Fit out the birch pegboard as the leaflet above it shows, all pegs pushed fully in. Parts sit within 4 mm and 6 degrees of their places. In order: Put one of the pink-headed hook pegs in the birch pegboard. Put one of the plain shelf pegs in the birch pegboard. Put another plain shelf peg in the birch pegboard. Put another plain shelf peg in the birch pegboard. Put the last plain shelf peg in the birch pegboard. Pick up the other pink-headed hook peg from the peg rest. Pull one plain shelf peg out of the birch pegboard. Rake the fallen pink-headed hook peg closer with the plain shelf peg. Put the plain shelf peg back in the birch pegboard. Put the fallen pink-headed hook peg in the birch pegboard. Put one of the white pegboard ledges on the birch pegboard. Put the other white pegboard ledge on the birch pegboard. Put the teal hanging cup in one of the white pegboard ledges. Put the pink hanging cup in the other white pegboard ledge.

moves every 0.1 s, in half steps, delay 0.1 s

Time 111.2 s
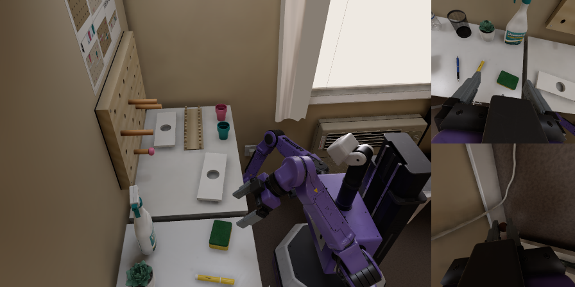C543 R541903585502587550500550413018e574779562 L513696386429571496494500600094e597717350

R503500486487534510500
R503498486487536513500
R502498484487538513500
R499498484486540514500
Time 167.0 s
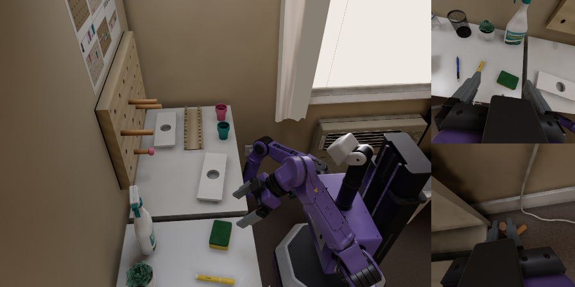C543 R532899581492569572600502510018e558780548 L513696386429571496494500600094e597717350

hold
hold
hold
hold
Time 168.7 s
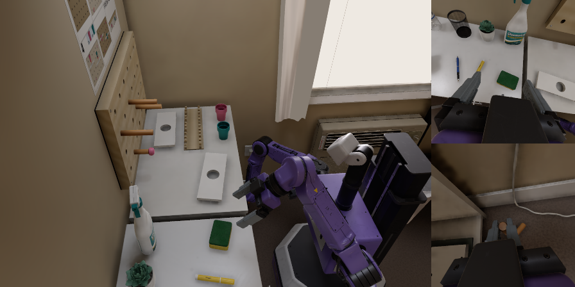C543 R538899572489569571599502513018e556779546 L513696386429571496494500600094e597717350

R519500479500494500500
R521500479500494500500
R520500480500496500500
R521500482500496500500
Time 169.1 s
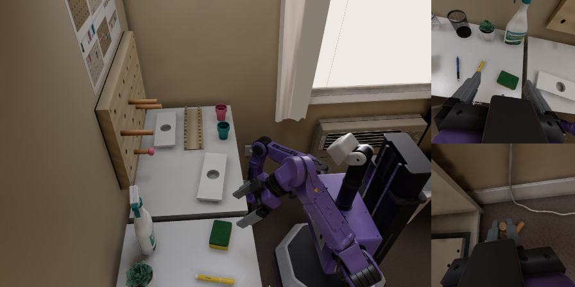C543 R541899569487569571599502516018e556779545 L513696386429571496494500600094e597717350

R520498483500496500500
R519500485500496500500
R514500486500496500500
R514500489500496500500
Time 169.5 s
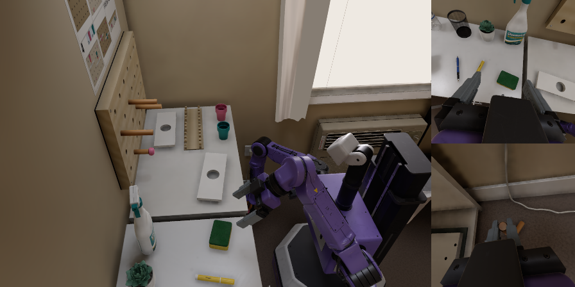C543 R545899566485569570598502519018e555779544 L513696386429571496494500600094e597717350

R514500489500496500500
R514500489
R514498489500496500500
R511494492
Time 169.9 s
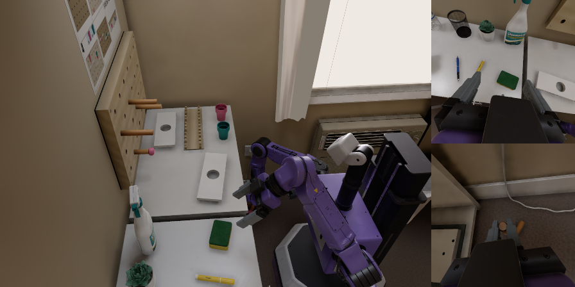C543 R547899564484569570598502521018e554779543 L513696386429571496494500600094e597717350

R511486494501500501500
R507470496501502504500e506478506
R506456497501504507500e510468510
R504450501503504509500e513462513
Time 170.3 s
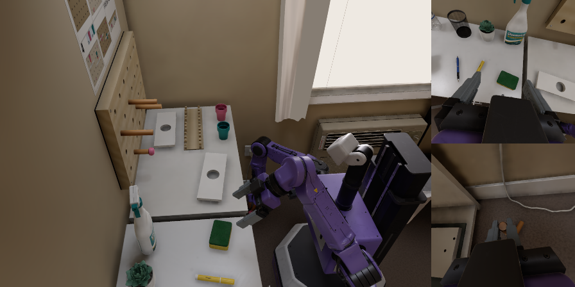C543 R549895563482569570598504521018e555776544 L513696386429571496494500600094e597717350

R504454501503504506500
R501470501503504503500
R500484500501502501500
hold
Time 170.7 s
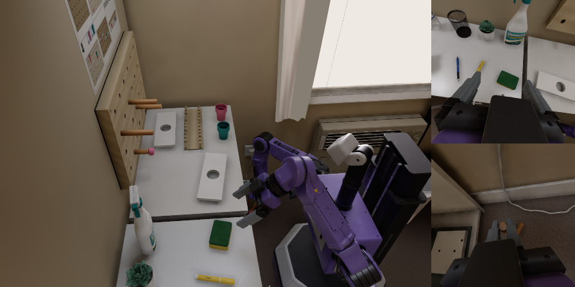C543 R549889563482568572598506519018e557771545 L513696386429571496494500600094e597717350

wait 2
R500498500 L500498500
R500494500e500494500 L500494500e500494500
R500486500e500486500 L500486500e500486500
R500478500e500478500 L500478500e500478500
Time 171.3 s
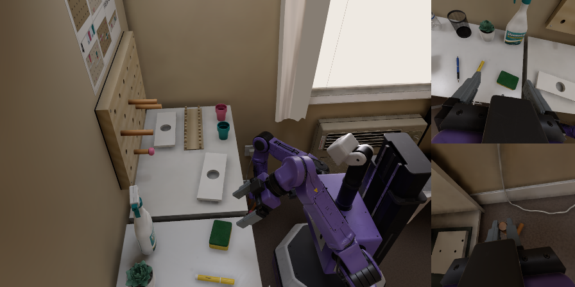C543 R549889563482567572598506519018e557771545 L513695386429571496494500600094e597716350

R500470500e500470500 L500470500e500470500
R500462500e500462500 L500462500e500462500
R500452500e500454500 L500454500e500454500
R500444500e500446500 L501446499e500448503
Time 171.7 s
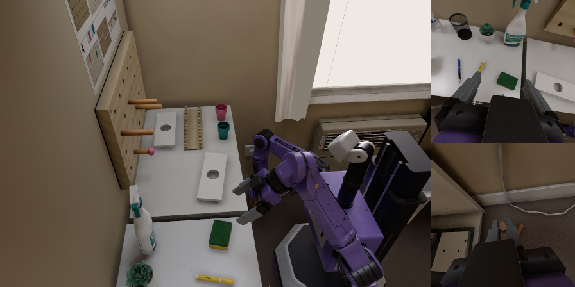C543 R549883563482567572598506519018e557764545 L513690386429571496494500600094e597710351

R500438500e501440501 L501438499e499444507
R500438500e501438501 L501436499e500444508
R500442500e500442500 L500440500e499444504
R501444501e499446499 L500444500e499444501
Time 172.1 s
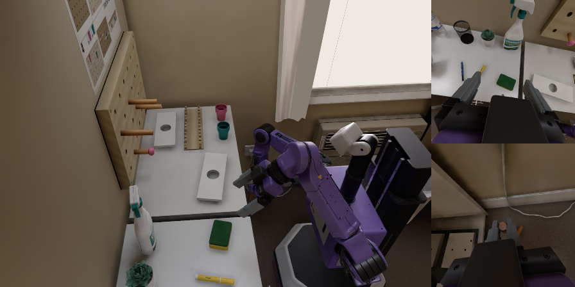C543 R549873563482567572598506519018e557754546 L513680386429571496494500600094e597701352

R500444500e500444500 L499444501e499444501
R500444500e500444500 L500444500e500444500
R500444500e500444500 L500444500e500444500
R500444500e500444500 L500444500e500444500
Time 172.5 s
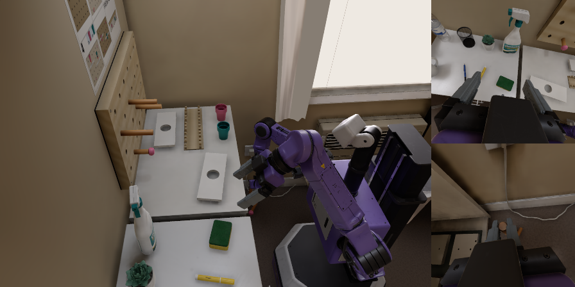C543 R549864563482567572598506519018e557745546 L513670386429571495494500600094e596692352

R500442500e500444500 L500444500e500444500
R500444500e500446500 L500446500e500444500
R500444500e500444500 L500444500e500444500
R500446500e499446499 L500446500e501446499
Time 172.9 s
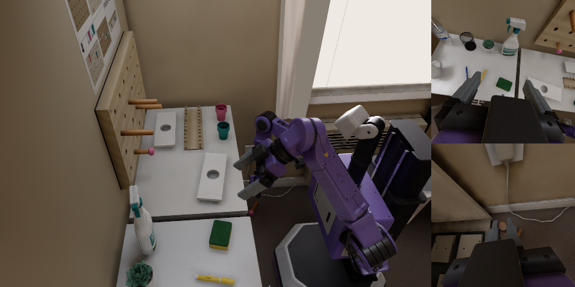C543 R549855563482567572598506519018e557735546 L513661386429571495494500600094e596682352

R500446500e499448499 L500446500e501446499
R500444500e500446500 L500444500e500446500
R500444500e500446500 L501444499e500446500
R500446500e500446500 L501446499e500446500
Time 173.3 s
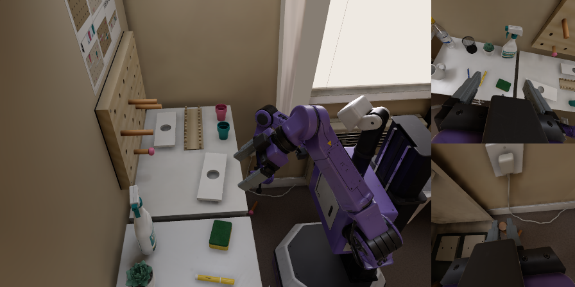C543 R549847563482567572598506519018e557729545 L513653386429571496494500600094e597676352

R500448500e500448500 L500448500e500448500
R500448500e500448500 L500448500e500448500
R500448500e500448500 L500448500e500448500
R500448500e500448500 L500448500e500448500
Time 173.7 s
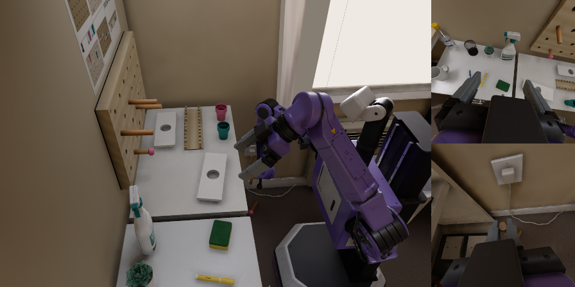C543 R549838563482567572598506519018e557720546 L513644386429571496494500600094e596667352

R500448500e500448500 L500448500e500448500
R500448500e500450500 L500448500e500448500
R500448500e499450499 L500448500e500448497
R500446500e500446500 L500446500e500446500
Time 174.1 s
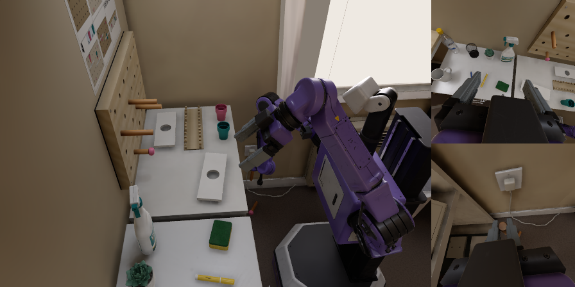C543 R549829563482567572598506519018e557711546 L513636386429571496494500600094e596658352

R500446500e499448499 L500446500e500446497
R501444499e500446500 L500446500e501444499
R501444499e500446500 L500446500e500444497
R500442500e500442500 L501442499e500444500
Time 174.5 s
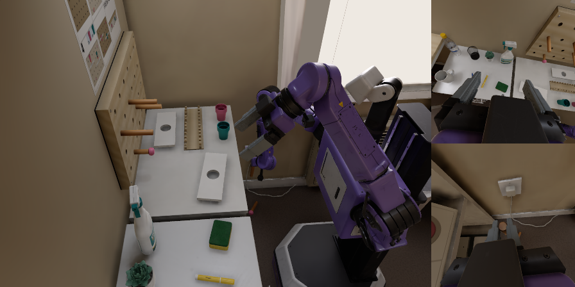C543 R549819563482567572598506519018e557700546 L513626386429571496494500600094e597647352

R500442500e500444500 L501442499e499444501
R500444500e500446500 L500444500e500446500
R500446500e500446500 L500446500e500446500
R500446500e500446500 L500446500e500446500
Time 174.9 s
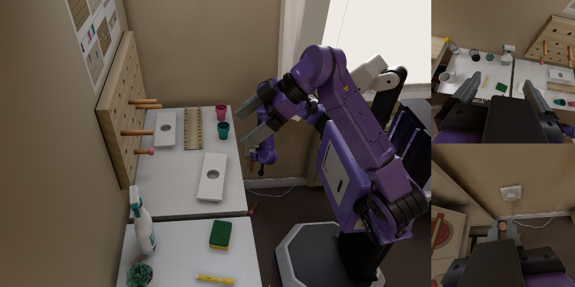C543 R549810563482567572598506519018e557691546 L513616386429571496494500600094e596638352

R500446500e499448499 L500446500e500446500
R500446500e499446499 L500446500e500446500
R500446500e500446500 L500446500e500446500
R500446500e500448500 L500448500e501446499
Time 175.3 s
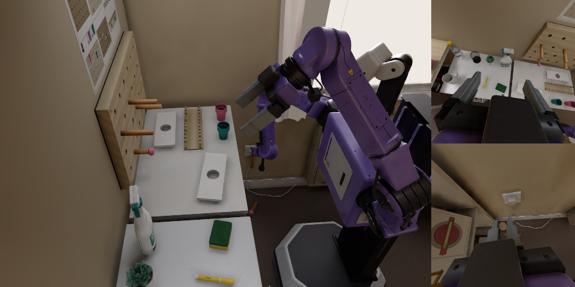C543 R549801563482567572598506519018e557682545 L513608386429571496494500600094e596629352

R500448500e500450500 L500448500e501446496
R500454500e497454500 L501452499e502448490
R500460500e496460499 L501460499e502452487
R500468500e499468499 L500468500e500462492
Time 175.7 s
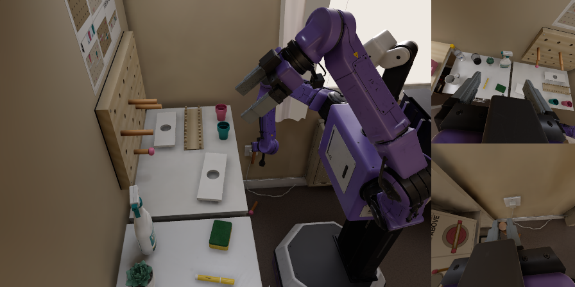C543 R549794563482567572598506519018e557676545 L513600386429570496494500600094e597622351

R500476500 L500478500e501474496
R500486500 L500486500
hold
R500496500
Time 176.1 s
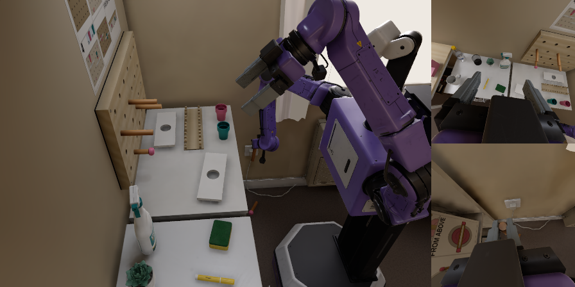C543 R549789563482567572598506519018e557671545 L513596386429571496494500600094e597617350

hold
hold
hold
R497482506501502501500
R494462511500504503500
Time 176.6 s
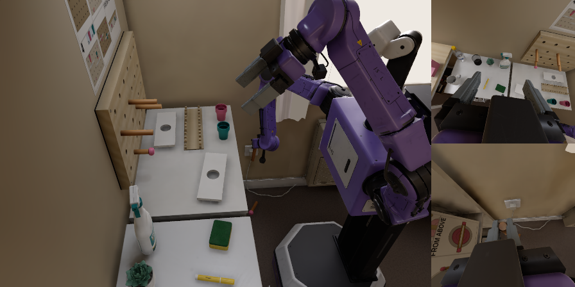C543 R549789563482567572598506519018e557671545 L513596386429571496494500600094e597617350

R490434521501506504500
R487412530500506506500
R483390537501508507500
R481376541503510509500
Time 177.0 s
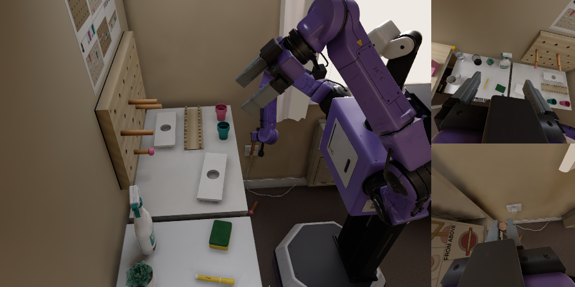C543 R547778567482567572598509516018e560662547 L513596386429571495494500600094e597617350

R481368544503512509500
R480366545503512509500
R478364546503512509500
R477364545503512511500
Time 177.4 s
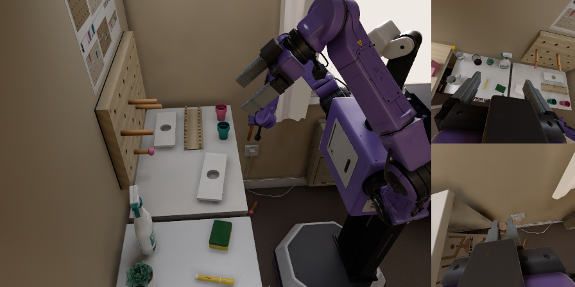C543 R544757574483566573599514510018e572643548 L513596386429571495494500600094e597617350

R475364541501514516500e576400449
R471362536501514521500e562402423
R467362529500516528500e552408402
R463362525498516535500e548418392
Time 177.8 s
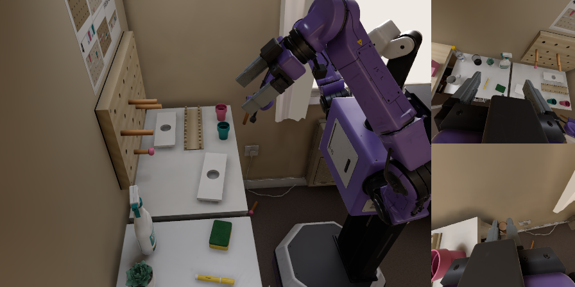C543 R539732581482564575597525502018e587622536 L513595386429571495494500600094e597617350

R460368516495516541500e544432393
R457376511495516544500e538446399
R453388504494516545500e525462403
R448402498494514545500e515474410
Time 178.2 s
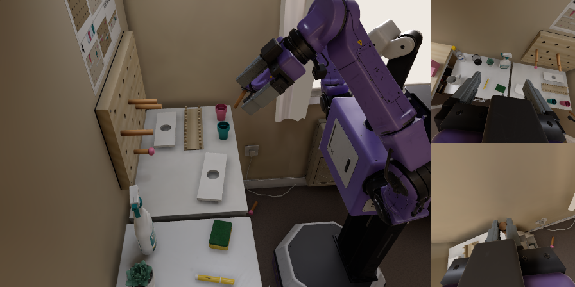C543 R532711583474560575588547493018e593612519 L513595386429571495494500600094e597617350

R438414491492510547500e507484424
R429426485491508548500e501490443
R422438478491506548500e493496459
R415448474491504548500e486502469
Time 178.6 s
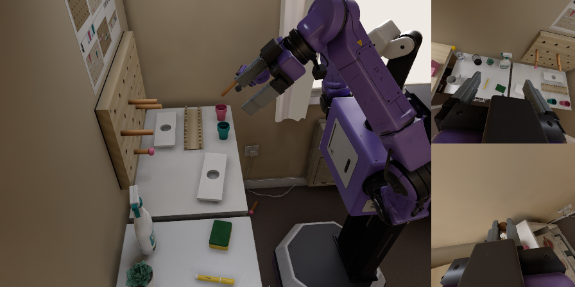C543 R523699582464556575574566486018e594610510 L513596386429571496494500600094e597617350

R408460466490500547500e478506477
R401468462488498548500e470510484
R394474461488498548500e465512501
R390480459488498548500e464514521
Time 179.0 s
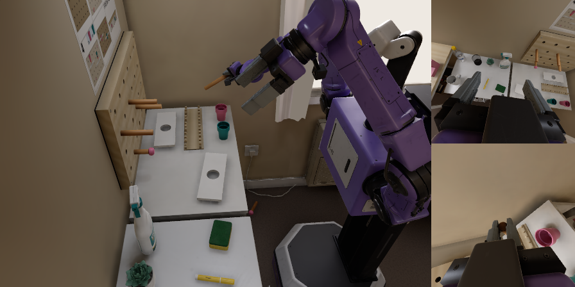C543 R508693577451549572553582481018e590611505 L513595386429571496494500600094e597617350

R385484459488496545500e461518538
R383486460487496544500e456524543
R383490463488496539500
R384492467490496535500
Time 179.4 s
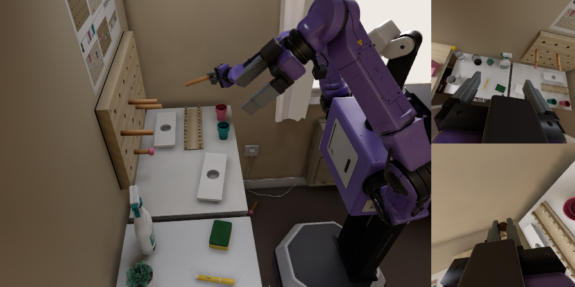C543 R489690570439539568531592475018e583614509 L513595386429570496494500600094e597617350

R387498470491496531500
R391500475493496527500
R396504476493496524500
R397506478493496521500
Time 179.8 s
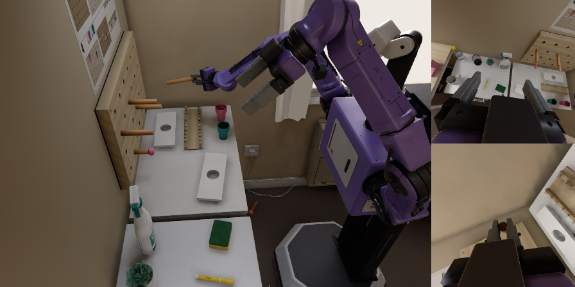C543 R468690565431531565514594470018e571622514 L513596386429570496494500600094e597617350

R398506479493496518500
R404506482494496517500
R421506485496496513500
R441504488497498511500
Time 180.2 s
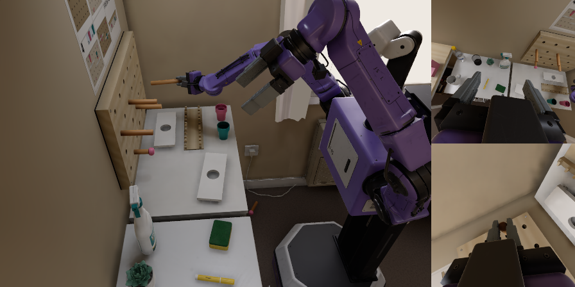C543 R451691562427526563505594467018e561631515 L513596386429571496494500600094e597617350

R465502493
hold
hold
hold
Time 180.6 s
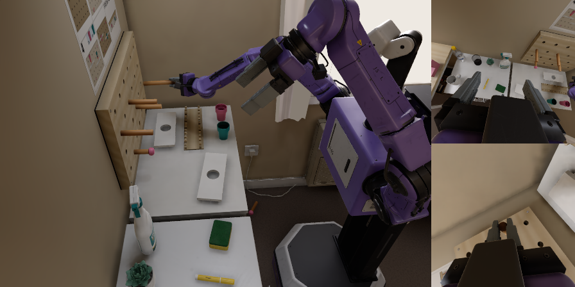C543 R447691561426524562503594466018e559634515 L513596386429571496494500600094e597617350

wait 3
R493500501
R484500501
R480500500
R479498498e486514491
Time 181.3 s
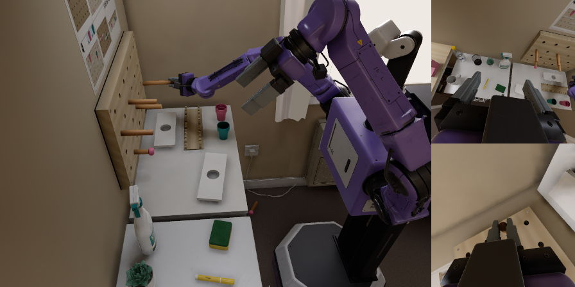C543 R445691561426524562503594466018e557635515 L513595386429571496494500600094e597617350

R480500500
R482498498
R487500498
hold
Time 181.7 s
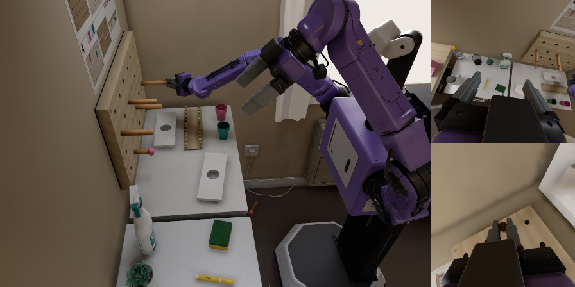C543 R442691561426524562503594466018e555637514 L513595386429571496494500600094e597617350

hold
hold
hold
R489500500
R477500500
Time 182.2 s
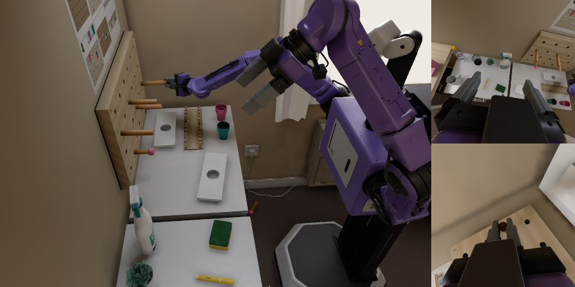C543 R442691561426524562503594466018e555638514 L513595386429571496494500600094e597617350

R467500498
R466500497
R469500497
R473500498
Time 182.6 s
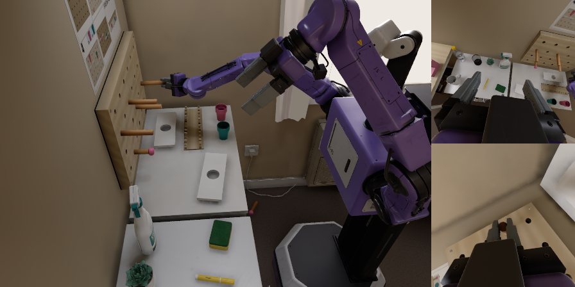C543 R436691561426524562503594466018e552642514 L513596386429571496494500600094e597617350

R482500498
hold
hold
hold
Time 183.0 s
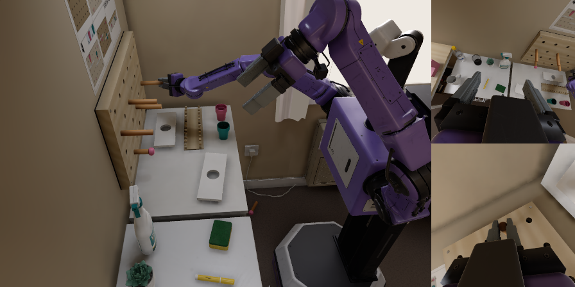C543 R435691561426525563503594466018e551644514 L514595386429570496494500600094e597617350

hold
hold
R494500500499500501519
hold
hold
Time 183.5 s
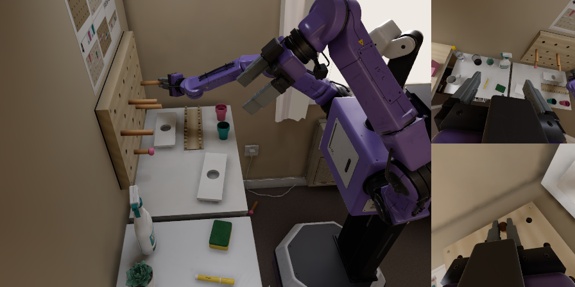C543 R434691561426525563503594466037e551645514 L513595386429570496494500600094e597617350

hold
hold
R503498503 L501498501
hold
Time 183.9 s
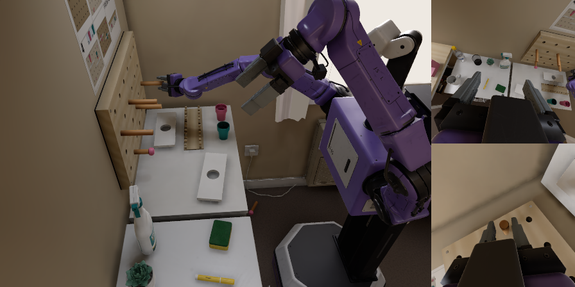C543 R434691561426525562502594466037e551645514 L513595386429571495494500600094e597617350

R501500501
hold
hold
L501500499
